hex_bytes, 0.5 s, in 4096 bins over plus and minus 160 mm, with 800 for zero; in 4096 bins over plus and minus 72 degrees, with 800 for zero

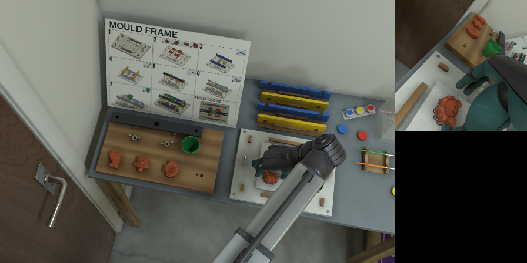R 205 1280 428, -4 100 -1, -98 -4 18, 58, tips 15 10 122, 24 83 123, 6 83 123, -8 30 72, -18 31 64. Base. Camera 1318, 0 92 40, 100 1 0

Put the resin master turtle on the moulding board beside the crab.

85CC565E780B7FF78C6578018118008037EB8008007EF8007FA80B83880080884A800800800
